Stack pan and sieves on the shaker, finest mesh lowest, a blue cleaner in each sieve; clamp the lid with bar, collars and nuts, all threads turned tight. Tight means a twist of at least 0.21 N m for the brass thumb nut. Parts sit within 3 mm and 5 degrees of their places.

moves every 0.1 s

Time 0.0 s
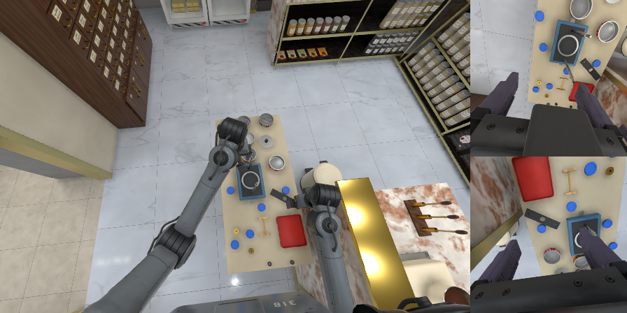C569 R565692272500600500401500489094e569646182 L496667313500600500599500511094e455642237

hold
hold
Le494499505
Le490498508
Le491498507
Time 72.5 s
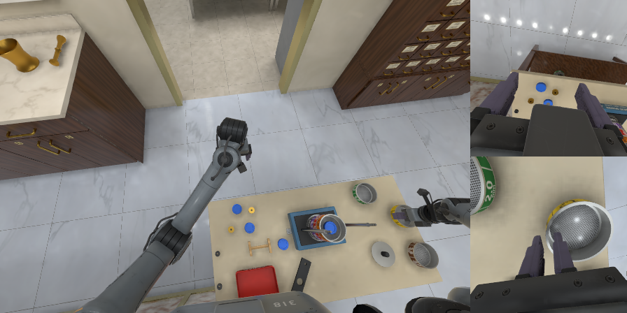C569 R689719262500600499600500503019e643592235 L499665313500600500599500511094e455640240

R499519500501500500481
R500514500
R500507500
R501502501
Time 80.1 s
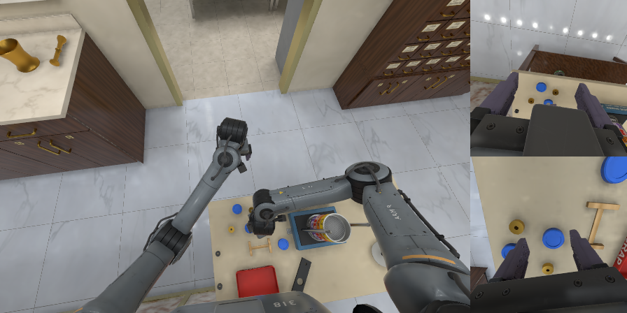C569 R522713252501600500540500409066e588618277 L499665313500600500599500511094e455640240

R485522489
R493514495
R498506499
hold
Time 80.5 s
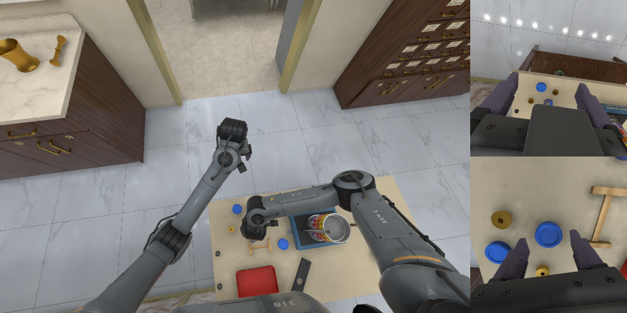C569 R518720248500600500540500408066e583623274 L499665313500600500599500511094e455640240

R500500500
hold
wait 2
R500504500
R501509500
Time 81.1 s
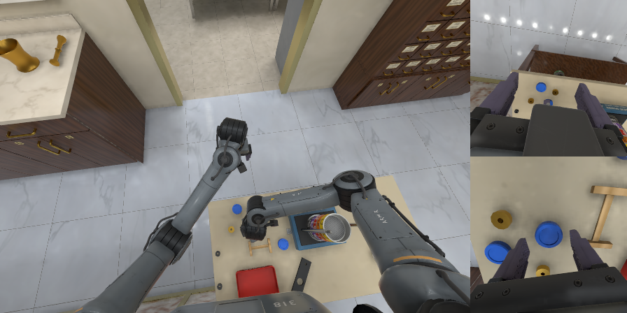C569 R518721248500600500540500408066e583624274 L499665313500600500599500511094e455640240

R501512500
R500513500500500501471
R500509500
R500505500
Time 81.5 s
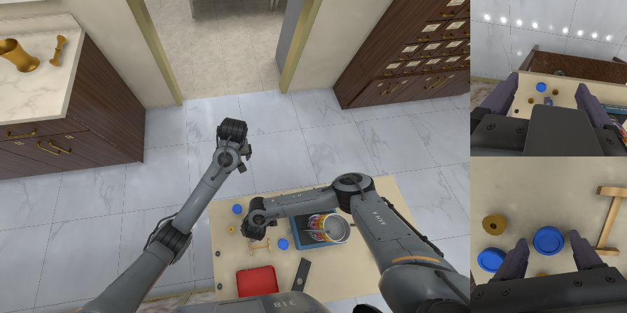C569 R518726248499600500540500408066e584625272 L499665313500600500599500511094e455640240

hold
hold
hold
hold
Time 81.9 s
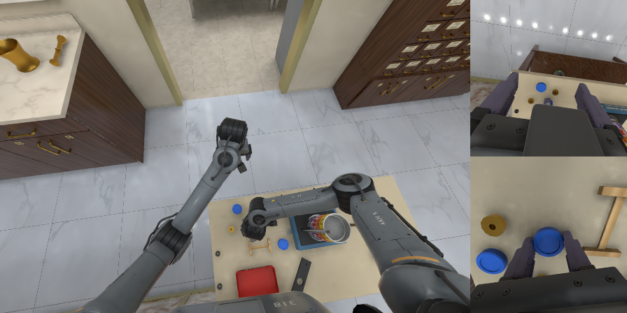C569 R518726248499600500540500408046e584625272 L499665313500600500599500511094e455640240

hold
R500500500
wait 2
R501495500
R502489501
R506481505500498499500
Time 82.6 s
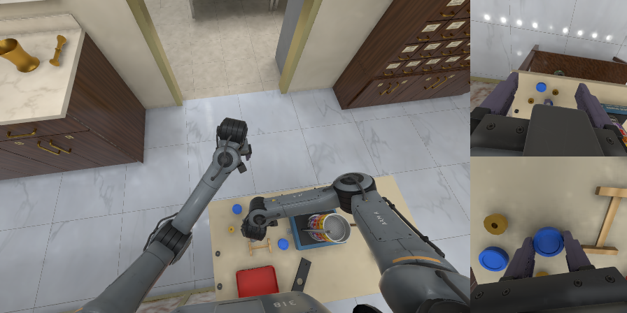C569 R518724249499600500540500408046e585624273 L499665313500600500599500511094e455640240

R510474508500496499500
R513471510500495500500e512482512
R513472509500494500500
R510478506
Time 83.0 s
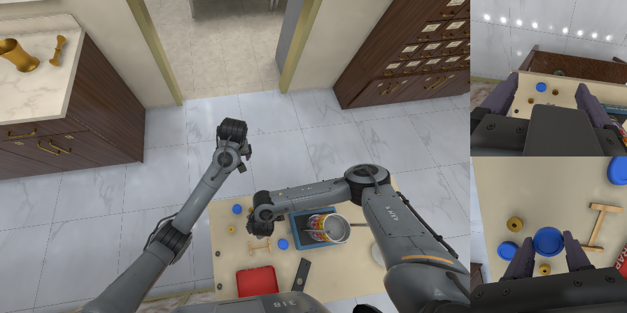C569 R523712252499600500547501412046e590617277 L499665313500600500599500511094e455640240

R505487504499498499500
R502495502
hold
hold
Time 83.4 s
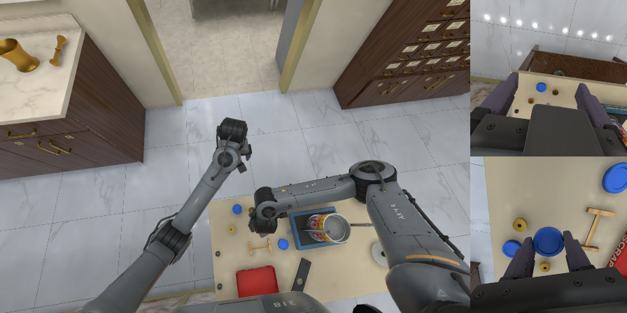C569 R525708253500600500549499413046e591615278 L499665313500600500599500511094e455640240

B499500499
B493499489
B482498472
B470497456
